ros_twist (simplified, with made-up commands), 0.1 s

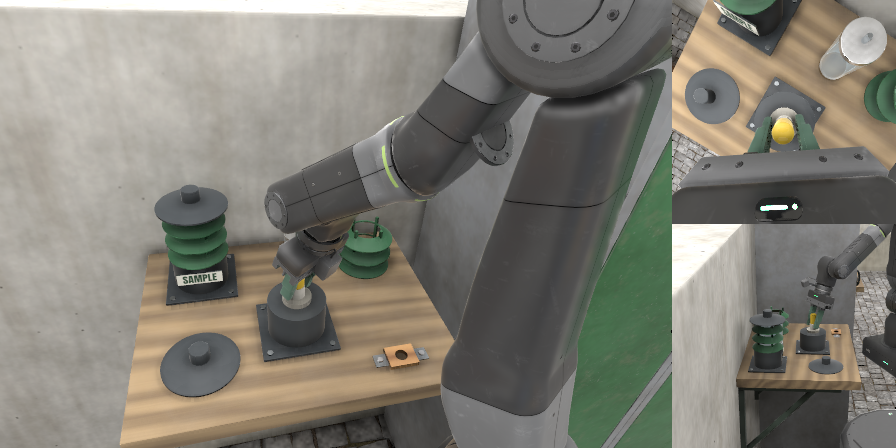R 457 -32 100, 31 5 -95, 18 -98 0, 32. Camera 19 290 596, 61 -56 -56, -64 -77 6

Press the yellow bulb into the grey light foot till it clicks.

twist: {linear: {x: -0.007, y: 0.002, z: 0.002}, angular: {x: 0.00, y: 0.00, z: 0.00}}
gripper: {position: 0.046}
